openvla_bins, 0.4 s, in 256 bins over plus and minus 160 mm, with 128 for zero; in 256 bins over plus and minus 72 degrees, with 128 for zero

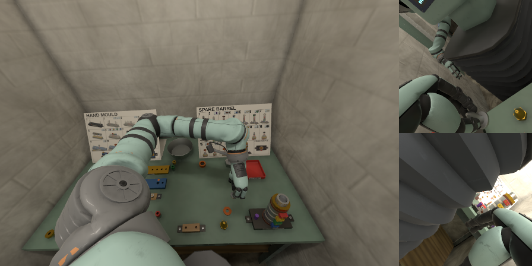R 245 553 290, 3 50 87, -21 -85 49, 81, tips 13 -10 103, 18 89 104, 3 90 105. L 120 196 455, 4 78 63, -20 -61 77, 5, tips 13 -28 104, 20 -46 105, 6 -44 106. Base. Head 45 36. Camera 637, -5 -78 -63

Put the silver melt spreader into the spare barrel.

128 128 128 128 128 128 255 128 128 128 128 128 128 128 128 128 199 113 104 127 114 117 0 128 128 128 128 128 128 128 128 128 128 128 128 128 128
